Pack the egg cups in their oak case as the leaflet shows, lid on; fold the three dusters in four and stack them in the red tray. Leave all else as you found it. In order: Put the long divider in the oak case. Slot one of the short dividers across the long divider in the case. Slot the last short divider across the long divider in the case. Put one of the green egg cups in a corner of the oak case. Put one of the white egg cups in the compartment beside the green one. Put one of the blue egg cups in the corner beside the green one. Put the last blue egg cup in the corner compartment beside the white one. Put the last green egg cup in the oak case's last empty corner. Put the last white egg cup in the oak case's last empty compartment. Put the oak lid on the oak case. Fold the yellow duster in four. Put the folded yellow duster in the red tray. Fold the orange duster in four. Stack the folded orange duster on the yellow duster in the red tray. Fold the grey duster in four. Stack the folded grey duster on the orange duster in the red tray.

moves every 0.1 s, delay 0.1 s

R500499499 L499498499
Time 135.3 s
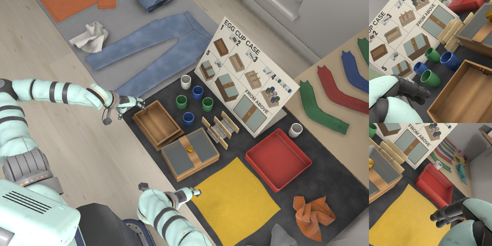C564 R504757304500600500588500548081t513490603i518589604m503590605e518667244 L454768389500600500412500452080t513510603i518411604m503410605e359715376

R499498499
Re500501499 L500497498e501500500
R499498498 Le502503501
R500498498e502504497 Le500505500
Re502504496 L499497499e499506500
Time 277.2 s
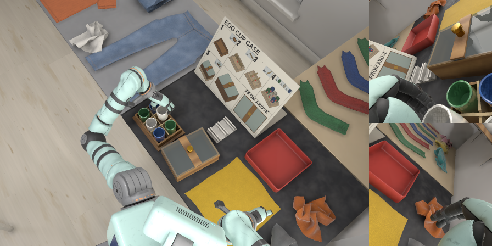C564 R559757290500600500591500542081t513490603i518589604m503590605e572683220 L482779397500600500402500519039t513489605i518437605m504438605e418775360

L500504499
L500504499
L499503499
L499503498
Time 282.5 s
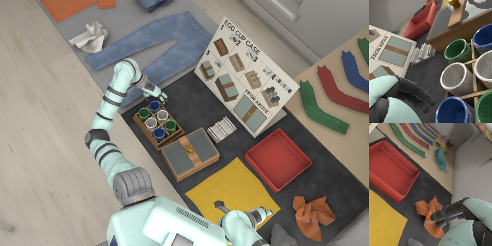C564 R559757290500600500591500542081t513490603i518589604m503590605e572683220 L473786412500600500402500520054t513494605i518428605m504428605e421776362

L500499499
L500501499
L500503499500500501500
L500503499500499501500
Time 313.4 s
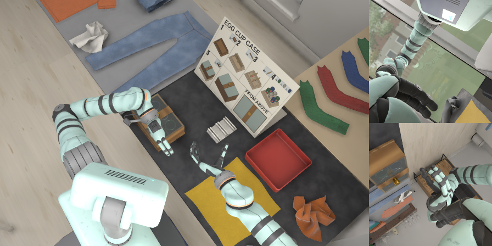C564 R525732344510507599403525508081t513490603i518589604m503590605e581707234 L488759351540583462460553575036t513485604i518436605m504436605e396755376

B510533500
B506520500
hold
hold
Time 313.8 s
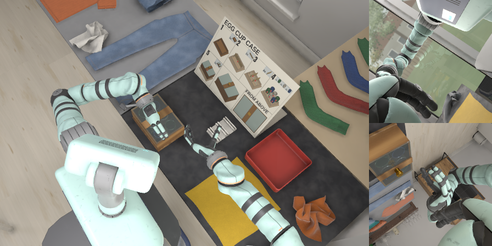C564 R521732356510507599403525508081t513490603i518589604m503590605e576707248 L484759363540583462460553574036t513485604i518436605m504436605e391755392

hold
hold
hold
hold
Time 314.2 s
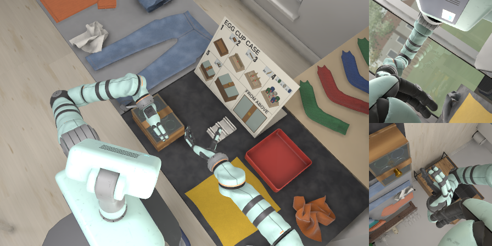C564 R521732355510507599403525508081t513490603i518589604m503590605e576707249 L485759362540584462460553575036t513485604i518436605m504436605e391755391

hold
hold
hold
R501499499500501501500
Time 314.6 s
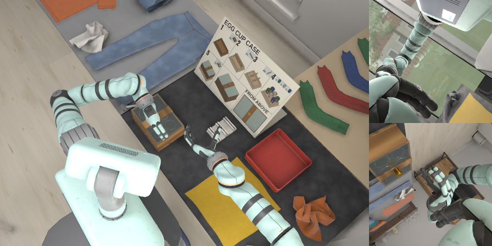C564 R521731355510507599403525508081t513490603i518589604m503590605e576707249 L485759362540584462460553575036t513485604i518436605m504436605e391755391

R505500500499504504500
R510502499497509508500
R517506498495513512500e501525492
R524511495492517516500e501534487
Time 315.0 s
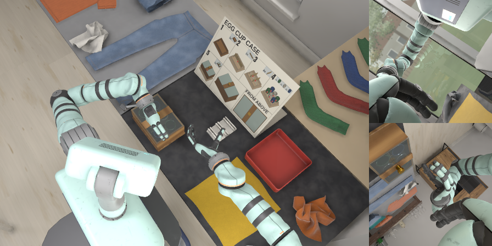C564 R525733355519512598403517517081t513490603i518589604m503590605e576710248 L484759362540584462460553575036t513485604i518436605m504436605e391755391

R529517489489520519500e499540482
R532524482486522521500e495545477
R533532474482523523500e491548473
R531540463478523524500e486549468
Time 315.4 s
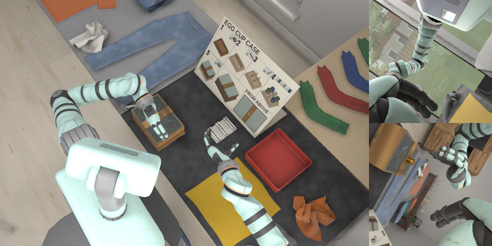C564 R539743349539539583411495545081t513490603i518589604m503590605e576727240 L485758362540584462460553575036t513485604i518436605m504436605e391755391

R527546452476521525500e480549463
R519547443475518525500e475545460
R511545437474514523500e471539459
R503541433474510522500e468532460
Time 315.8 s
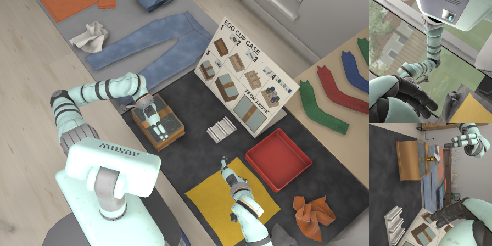C564 R550765326537579549432487572081t513490603i518589604m503590605e568747223 L485759362540584462460553575036t513485604i518436605m504436605e391755391

R496534432476507520500e467525461
R492527434479505518500e468519464
R490520439482502515500e471512468
R489514448485500512500e475507474
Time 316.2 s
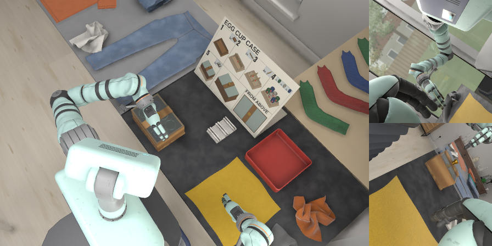C564 R547780296514598517441494581081t513490603i518589604m503590605e553759205 L485759362540584462460553575036t513485604i518436605m504436605e391755391

R490509458488500510500e480503480
R492505469491500507500e486500486
R495502482494500504500e493499493
R497500493
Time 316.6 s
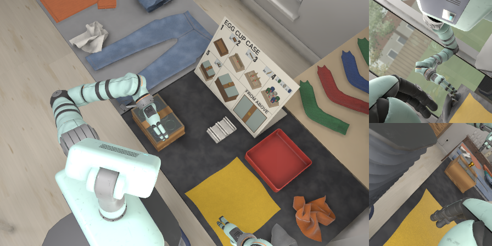C564 R543784279501600502442499581081t513490603i518589604m503590605e543761194 L485758362540584462460553575036t513485604i518436605m504436605e391755391

R499499498
hold
hold
hold
hold
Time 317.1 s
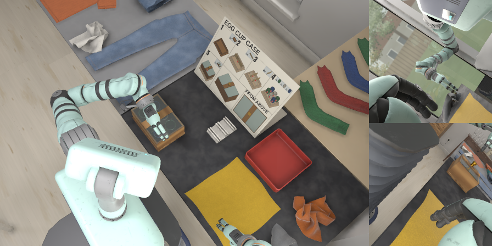C564 R543784278500600500442500581081t513490603i518589604m503590605e542761194 L485759362540584462460553575036t513485604i518436605m504436605e391755391

hold
R499498500
hold
R499498499
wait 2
L500499499
L502500497500500501500
